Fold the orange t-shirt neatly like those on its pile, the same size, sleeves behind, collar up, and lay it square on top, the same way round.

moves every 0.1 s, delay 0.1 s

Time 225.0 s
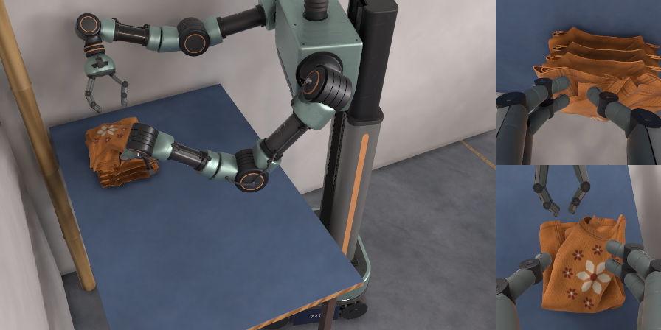C544 R396748578527577443409500458060t500461645i512538647m488538647e457721629 L418773549477576561410507458018t500518646i512483647m488483647e501766524

L496499492502500501500
L496499493
L495499493501500501500
L493499494501500501500
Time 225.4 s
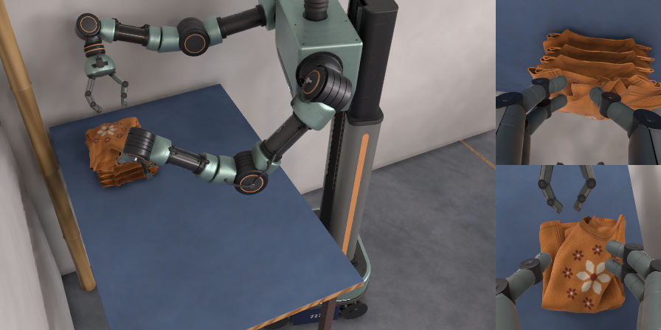C544 R396748578527577443409500458060t500461645i512538647m488538647e457721629 L416773546477575562410507458024t500521646i512480647m488480647e500764520

L493499496
L493499498
L492501500
L491503503
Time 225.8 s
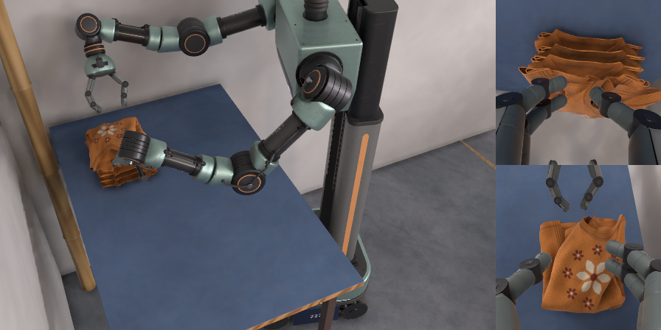C544 R396748578527577443409500458060t500461645i512538647m488538647e457721629 L412774544476574563410507458024t500521646i512480647m488480647e498762519

L492504506
L494504507
L495503508
L496502508
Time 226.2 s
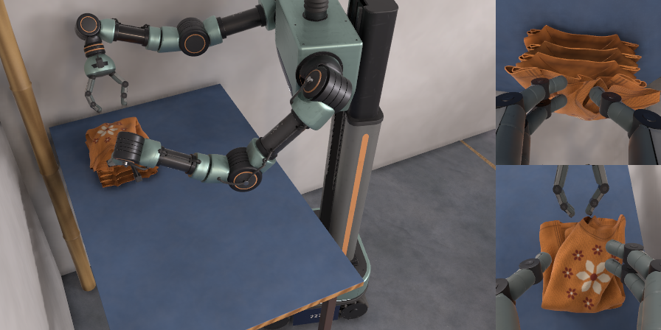C544 R396748578527577443409500458060t500461645i512538647m488538647e457721629 L409776546476574563410507458024t500521646i512480647m488480647e496761522

L496501508
L497501508
L499501508
L500500507
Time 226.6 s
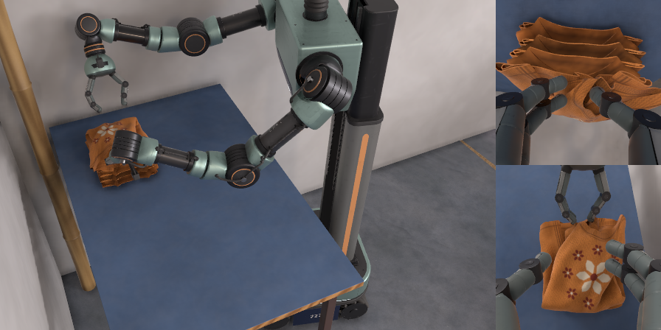C544 R396748578527577443409500458060t500461645i512538647m488538647e457721629 L407777550476574563410507458024t500521646i512480647m488480647e495760524

L500500504
hold
hold
hold
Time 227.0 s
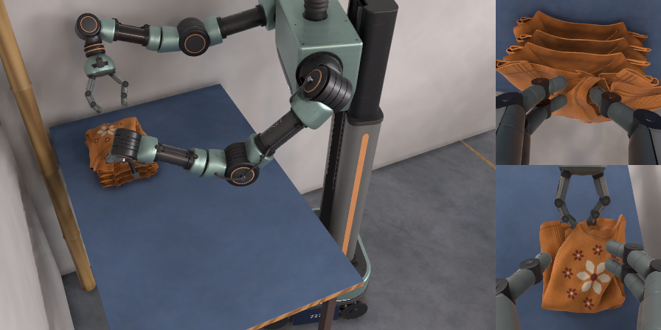C544 R396748578527577443409500458060t500461645i512538647m488538647e457721629 L407777551476574563410507458024t500521646i512480647m488480647e495760525

L500499502
L499499504501500500500
L498499506
L497499506
L497498506
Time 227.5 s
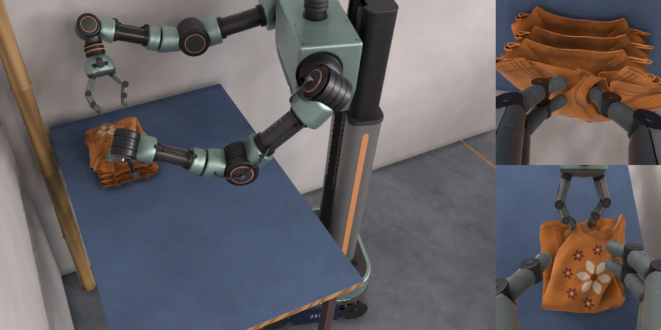C544 R396748578527577443409500458060t500461645i512538647m488538647e457721629 L406777553476574563410507458024t500521646i512480647m488480647e494760526

L498498505
hold
hold
hold
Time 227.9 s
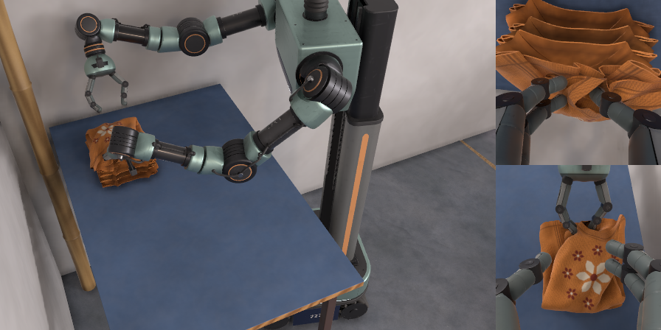C544 R396748578527577443409500458060t500461645i512538647m488538647e457721629 L405777554476574563410507458024t500521646i512480647m488480647e494759527

Lt500495500i500505500m500506500
hold
Lt500495500i500505500m500506499
Lt500495500i500505500m500507499
Lt500495500i500505500m500506500
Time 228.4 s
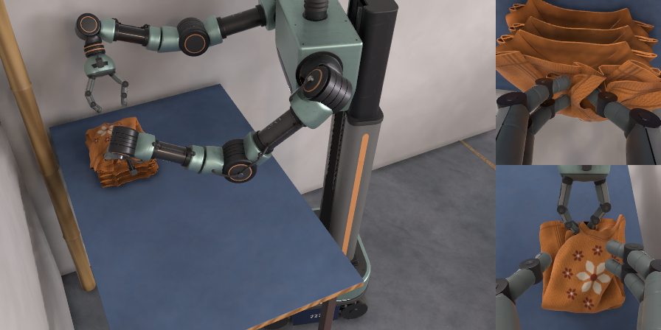C544 R396748578527577443409500458060t500461645i512538647m488538647e457721629 L405777554476574563410507458014t500516646i512485647m488486647e494759527

Lt500495500i500505500m500505500
Lt500495500i500505500m500505500
Lt500495500i500506500m500506500
Lt500495500i500506500
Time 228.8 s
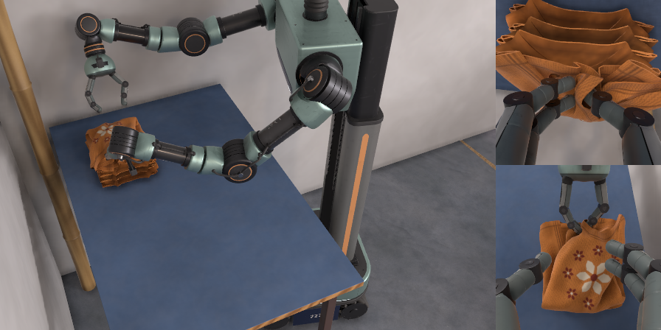C544 R396748578527577443409500458060t500461645i512538647m488538647e457721629 L405777554476574563410507458001t500509646i512491647m488493647e494759527

Lt500495500i500506500m500506500
Lt500494500i500506500m500506500
Lt500494499i500506499m500506499
Lt500487493i500511495m500512494
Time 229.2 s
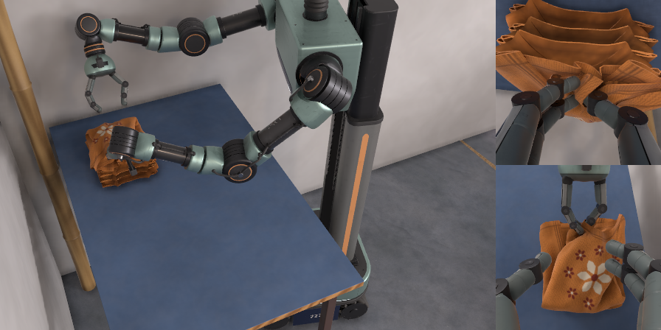C544 R396748578527577443409500458060t500461645i512538647m488538647e457721629 L405777554476574563410507458000t500507647i512495648m488495649e494759527

Lt500475485i500520489m500522488
Lt500467478i500527484m500528483
Li500525485
hold
Lt500470480
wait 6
L501497500
L501494501500500501500
L501492501500500502500
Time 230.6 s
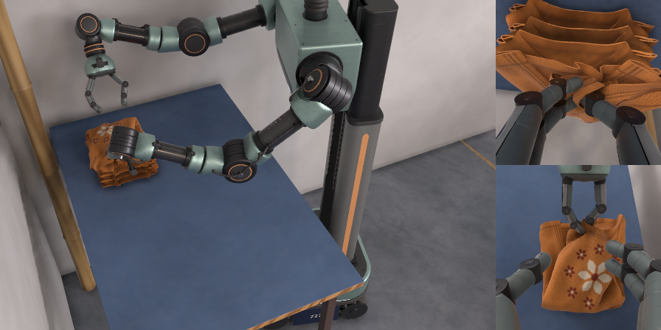C544 R396748578527577443409500458060t500461645i512538647m488538647e457721629 L405776554476574563410507458000t500505646i512497647m488496648e494759527

L502492501
L502490501501500502500
L502489501501500502500
L502489501501500502500m500526485
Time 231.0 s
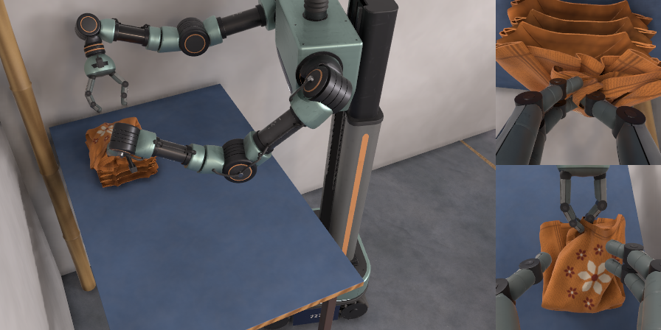C544 R396748578527577443409500458060t500461645i512538647m488538647e457721629 L405773555474573564409505458000t500505646i512497647m488496648e494759527

L502489502501500502500
L502490502501500502500
L503490502501500502500
L503490502501500502500
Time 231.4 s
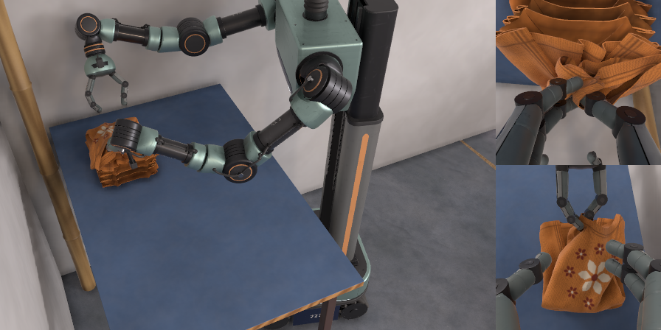C544 R396748578527577443409500458060t500461645i512538647m488538647e457721629 L405769555472571565409503458000t500505646i512497647m488496648e494760527

L503490503501500502500
L503490503501500502500
L503491503501500502500
L503493503501500502500
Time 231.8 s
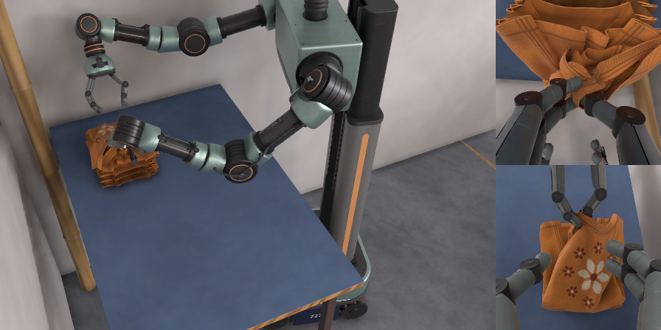C544 R396748578527577443409500458060t500461645i512538647m488538647e457721629 L406765556470570565409501458000t500505646i512497647m488496648e495760528

L503494503
hold
hold
hold
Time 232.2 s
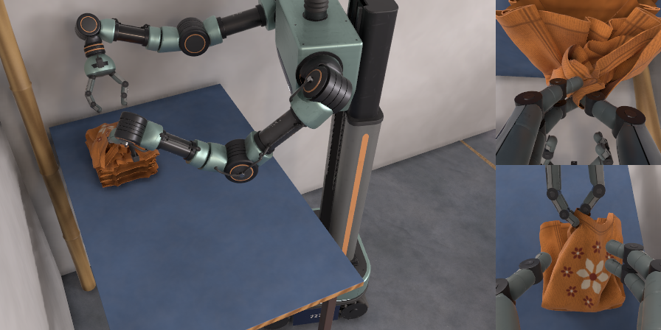C544 R396748578527577443409500458060t500461645i512538647m488538647e457721629 L406764557469569566409500458000t500505646i512497647m488496648e495760528

hold
R502499500t500501500i500499500m500499500
R503501498500500501500t500505500i500495500m500495500
R505505495501500501500
R506508493501500501500t500505500i500495500m500495500
R506510492501500502500i500498500m500498500
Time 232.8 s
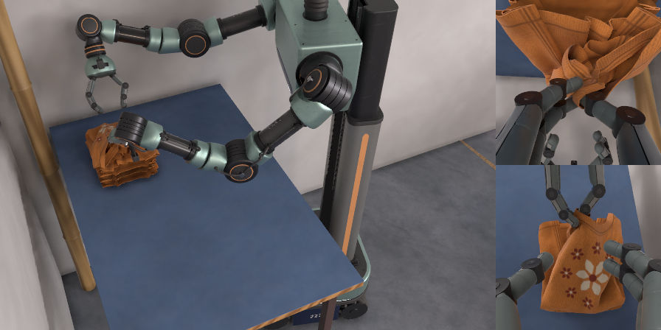C544 R397750577526578443409499458052t500465645i512534647m488534647e458723628 L406764557469569566409500458000t500505646i512497647m488496648e495760528

R506511492501500502500t500512497i500491498m500491498
R507512492501500502500t500505499i500496499m500496499
R507511492501500502500t500512497i500490498m500490498
R507510492502500502500t500495502i500503501m500502501
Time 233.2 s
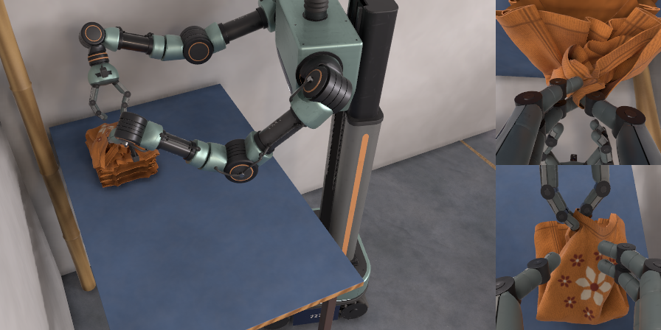C544 R399755573524580444409497458038t500473644i512528645m488528646e460729626 L406764557469569566409500458000t500505646i512497647m488496648e495760528

R506508493
R505507494501500501500
R503504497
Rt500499500
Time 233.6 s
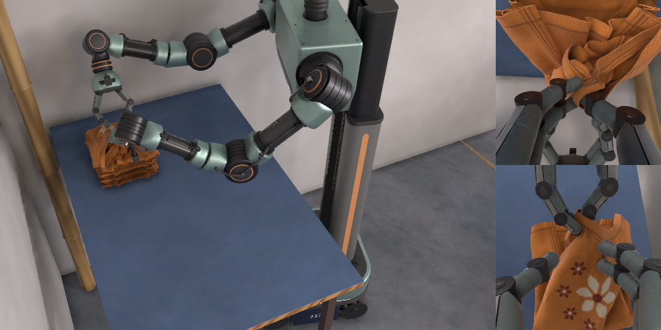C544 R401759570523581446410497457044t500469646i512530646m488529646e462731624 L406764557469569566409500458000t500505646i512497647m488496648e495760528

Rm500501500
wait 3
R501499501
hold
R501499500
R501499500
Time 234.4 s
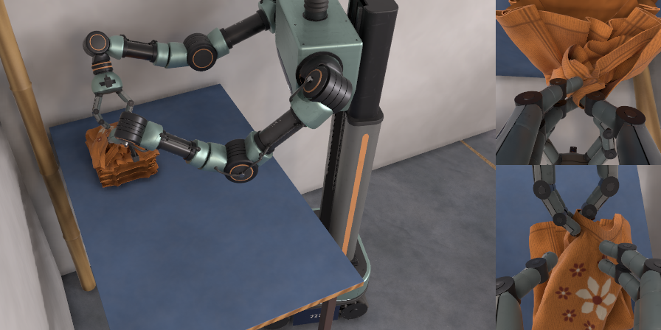C544 R400759570522581446410497458045t500468646i512531646m488530646e462731624 L406764557469569566409500458000t500505646i512497647m488496648e495760528

hold
hold
R503502501501501501500
R503505501
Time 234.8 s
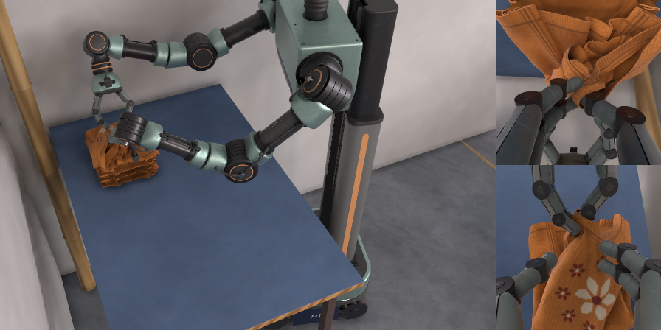C544 R400759570522581446409496458045t500468646i512531646m488530646e462731624 L406764557469569566409500458000t500505646i512497647m488496647e495760528

R504508500502500501500
R503509499502500501500
R503511499503500501500
R503511499503500502500
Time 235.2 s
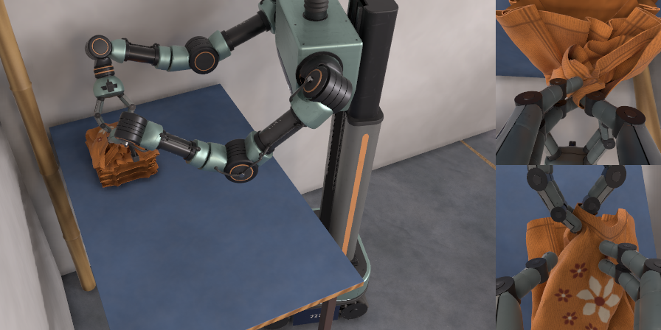C544 R401764570521583449409497458045t500468646i512531646m488530646e463734623 L406764557469569566409500458000t500505646i512497647m488496647e495760528

R502510499503500502500
R502509500503500502500
R501508500503500501500
R501507500502500501500
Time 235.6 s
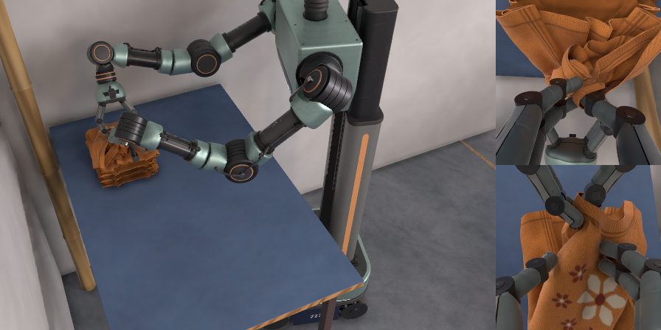C544 R401768570519586452409496458045t500468646i512531646m488530646e465735621 L407764557469569566409500458000t500505646i512497647m488497647e495760528

R501503500
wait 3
Rt500501500i500499500m500499500
Rt500505500i500495500m500495500
hold
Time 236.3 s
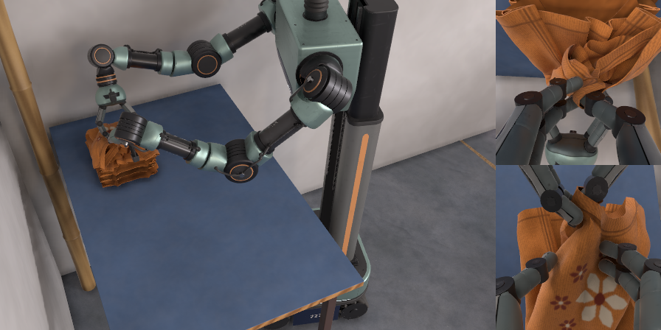C544 R401769569518586453409496458045t500469646i512530646m488530646e465736621 L406764557469569566409500458000t500505646i512497647m488497647e495760528

Rt500505500i500495500m500495500
Rt500505500i500495500m500495500
Rt500505500i500495500m500495500
Rt500505500i500495500m500495500
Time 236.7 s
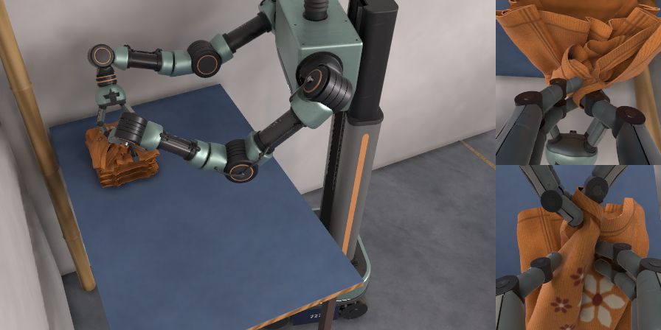C544 R401769569518586453409496458030t500476646i512523646m488523646e465736621 L406764557469569566409500458000t500505646i512497647m488497647e495760528

Rt500505500i500495500m500495500
Rt500505500i500495500m500495500
Rt500505500i500495500m500495500
Rt500505500i500495500m500495500
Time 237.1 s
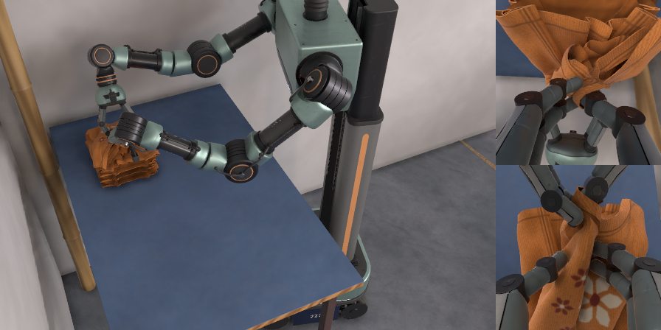C544 R401769569518586453409496458020t500481646i512519646m488518646e465736621 L406764557469569566409500458000t500505646i512497647m488497647e495760528

Rt500505500i500495500m500495500
Rt500505500i500495500m500495500
Rt500505500i500495500m500495500
Rt500505500i500495500m500495500
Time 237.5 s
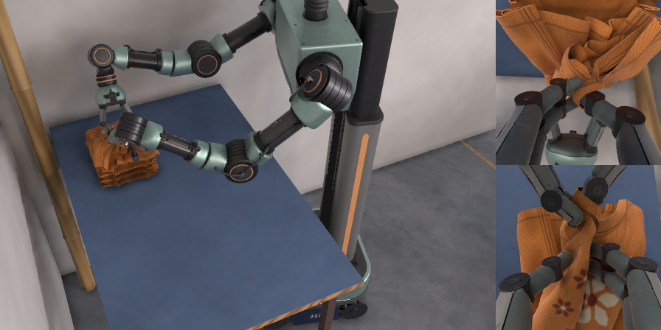C544 R401769569518586453409496458009t500487646i512514647m488513647e465736621 L406764557469569566409500458000t500505646i512497647m488497647e495760528

Rt500505500i500495500m500495500
Rt500505500i500495500m500495500
Rt500506500i500494500m500495500
Rt500506500i500494500m500495500
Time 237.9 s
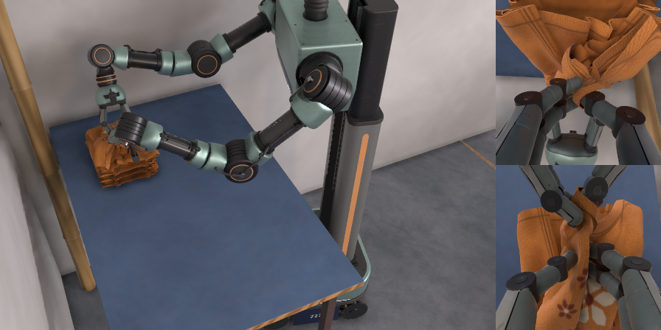C544 R401769569518586453409496458000t500492646i512509647m488508647e465736621 L406764557469569566409500458000t500505646i512497647m488497647e495760528

Rt500507499i500493499m500494499
Rt500503499i500491499m500493499
Rt500512494i500490495m500491496
Rt500523487i500481490m500482491
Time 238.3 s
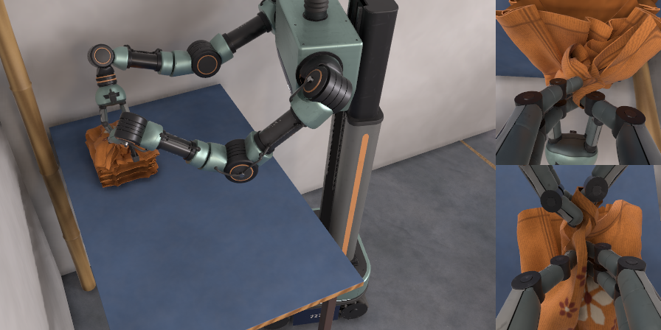C544 R401769569518586453409496458000t500492647i512507649m488506648e465736621 L406764557469569566409500458000t500505646i512497647m488497647e495760528

Rt500533479i500474485m500475486
Rt500533478i500474485m500474485
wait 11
Lt500471480i500524486m500525485
Lt500483488i500513492m500514491
Lt500504497i500493498m500494497
Lt500518500i500481500m500482499
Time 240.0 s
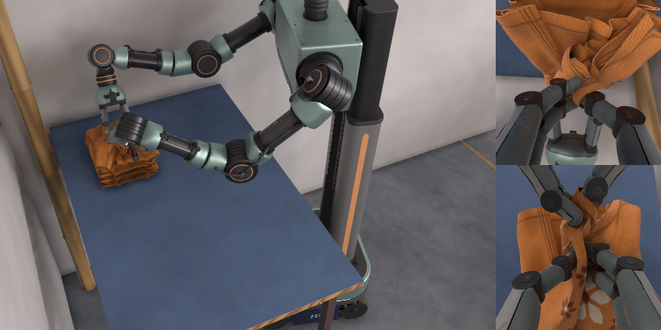C544 R401769569518586453409496458000t500495646i512506648m488505647e465736621 L406764557469569566409500458000t500505645i512497647m488496647e495760528

Lt500521501i500479500m500480500
Lt500518502i500483501m500483501
Lt500507501i500493501m500493501
Lt500501500i500499500
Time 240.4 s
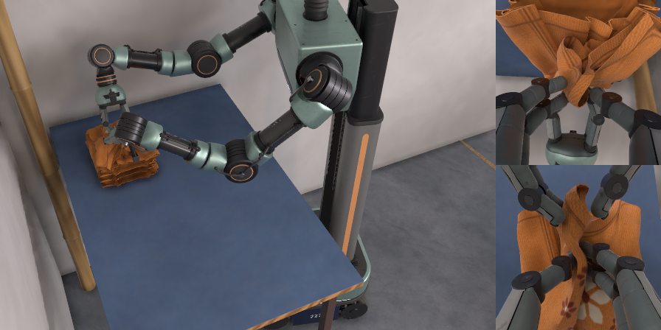C544 R401769569518586453409496458000t500495646i512506648m488505647e465736621 L406764557469569566409500458031t500525645i512477646m488477646e495760528

Lt500499500
Li500501500m500501500
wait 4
L502496497501500500500t500506500i500493500m500493500
R501497501499500500500 L504494494t500512500i500488500m500488500
R501496501 L505492491501500501500
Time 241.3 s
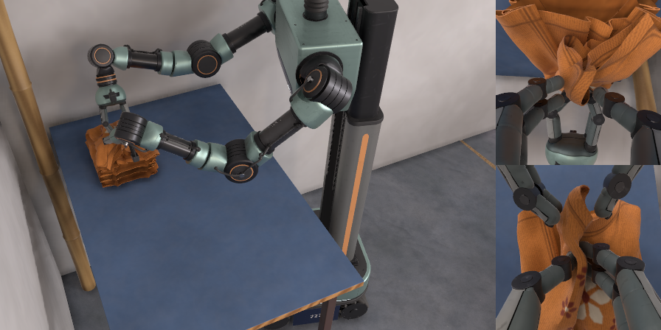C544 R401769569518586453409496458000t500495646i512506648m488505647e465736621 L407763556469568566409501458041t500530646i512472647m488472647e495760527

R501496501498500499500 L506493490
R501496501498500499500 L507494488501500501500i500497500
R501496502497500498500 L508496488
R501495502496500498500 L509499486502500501500
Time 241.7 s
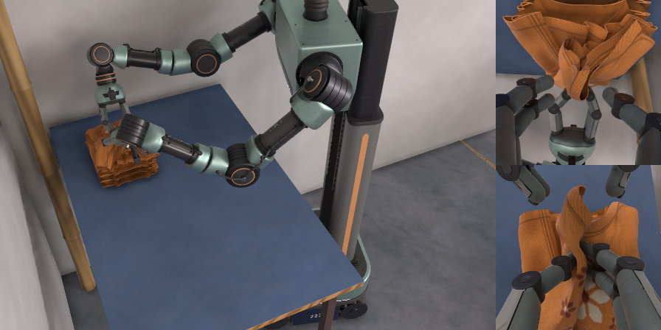C544 R401768570519585451409496458000t500495646i512506648m488505647e464735622 L409761552468567567409500458054t500536645i512465647m488465647e496761522

R500494503496500498500 L510501486
R500493502496500498500 L510504486502500501500
R501494502496500497500 L511506487502500501500
R501495502496500497500 L510508490
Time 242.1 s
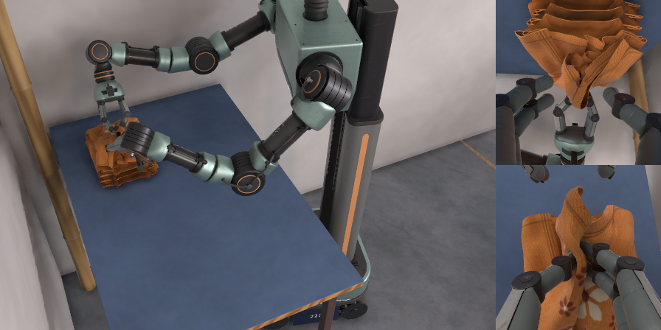C544 R401766570522581446409497458000t500495646i512506648m488505647e463733624 L413762546468565569409500458054t500536645i512465647m488465647e501764516

R501496502497500497500 L509508494
R501497502498499498500 L507510497
R501497502498500498500 L506511498
L505510499
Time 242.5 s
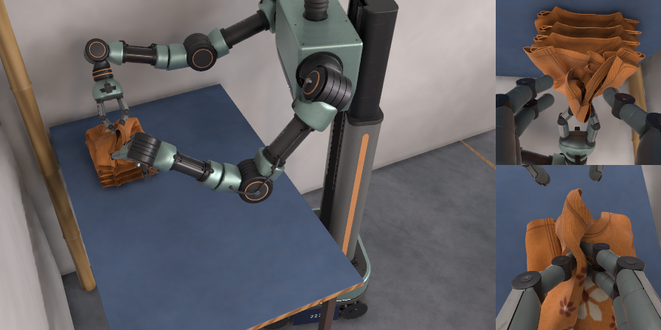C544 R400765571526578443409499458000t500495646i512506648m488505647e461731626 L416766543467564569410500457054t500536645i512465647m488465647e505766514

R501498501499500499500 L505508500
L503505500
hold
hold
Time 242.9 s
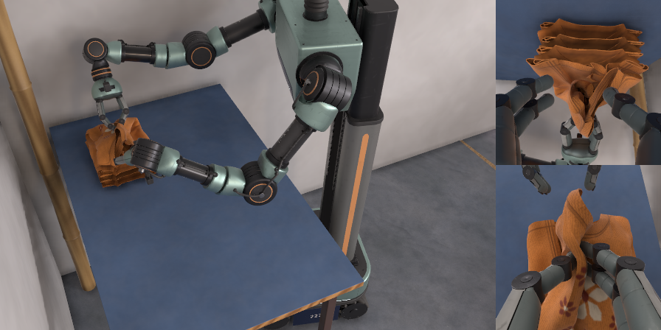C544 R400764571527577442409500458000t500495646i512506648m488505647e461730626 L417769543467564569409500458054t500536645i512465647m488465647e507767513

R502499501 L501499501
hold
hold
hold
L502499505t500494500i500506500m500506500
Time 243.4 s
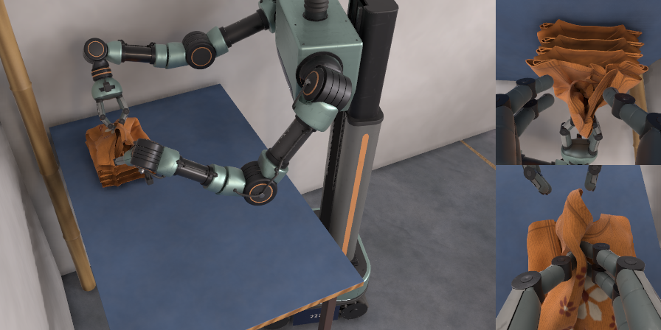C544 R400764571527577442409500458000t500495646i512506648m488505647e461731626 L417769543467564569409500458054t500536645i512465647m488465647e507767514

L503500509499500499500t500488500i500512500m500512500
L503500513t500488500i500512500m500512500
L502500514498500499500t500488500i500513500m500513500
L501500516t500496499i500503499m500503499
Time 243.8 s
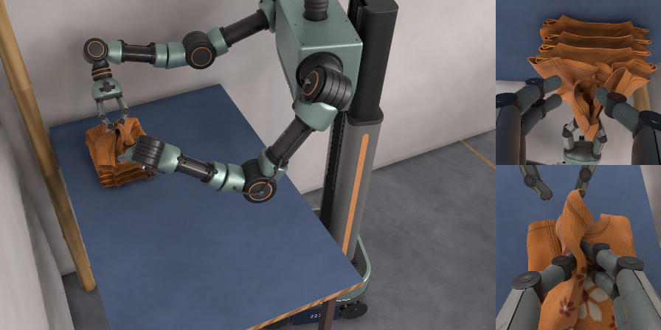C544 R400764571527577442409500458000t500495646i512506648m488505647e461731626 L418770547468566568409500458030t500524646i512477647m488477647e506768518

L500500516t500487496i500511497m500511497
L498501515499501500500t500497500i500502500m500502500
L497501514t500489497i500509498m500509498
L497500513t500502502i500500501m500500501
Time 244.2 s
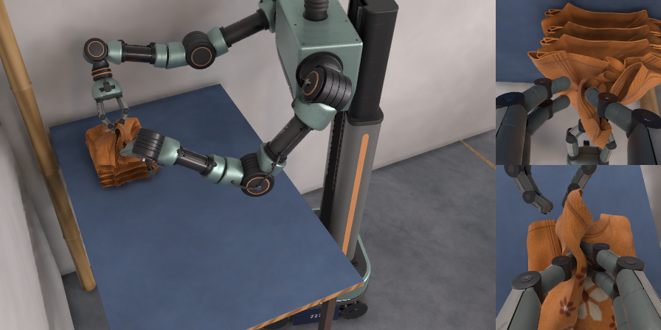C544 R400764571527577442409500458000t500495646i512506648m488505647e461731626 L417771553469567568409500458015t500516644i512484646m488484646e505768524

L498500511t500494498i500506498m500506498
Lt500504502i500498501m500498501
L500499502i500498501m500498501
hold
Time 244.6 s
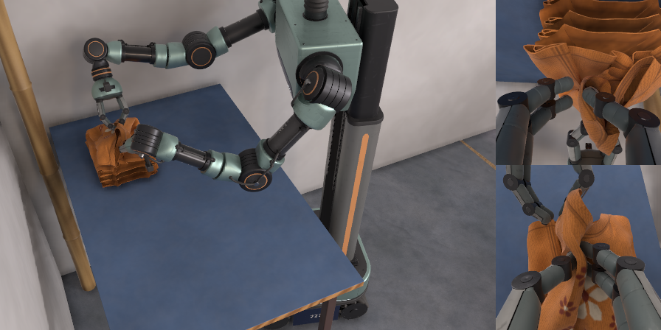C544 R400764571527577442409500458000t500495646i512506648m488505647e461731626 L416771556469567568409500458013t500515645i512485646m488485646e504768527

hold
L500499503
L499499505500499500500
L497499508
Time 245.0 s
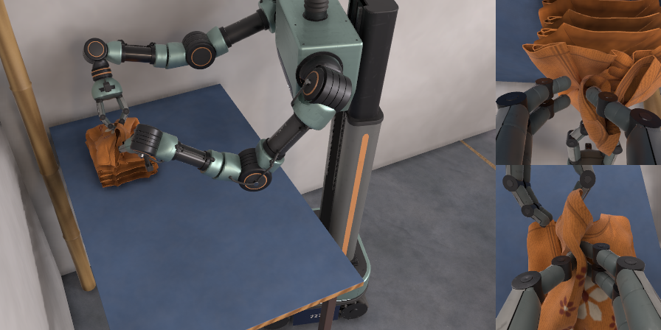C544 R400764571527577442409500458000t500495646i512506648m488505647e461731626 L415771557469567568409500458016t500517645i512484646m488484646e504768528

L497499509
L497499509
L497499508
L497499508
